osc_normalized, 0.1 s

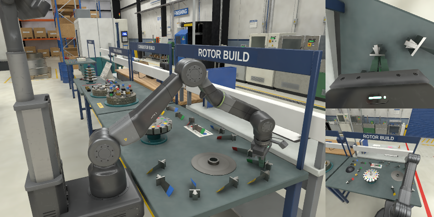R 733 -132 21, 22 12 -97, -86 -44 -25, 5. Base. Camera -38 -854 593, 36 89 -29, 92 -38 -3

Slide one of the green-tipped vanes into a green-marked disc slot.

[-0.001, 0.002, 0.055, 0.000, 0.000, 0.000, 1.00, 0.000, 0.000, 0.000]
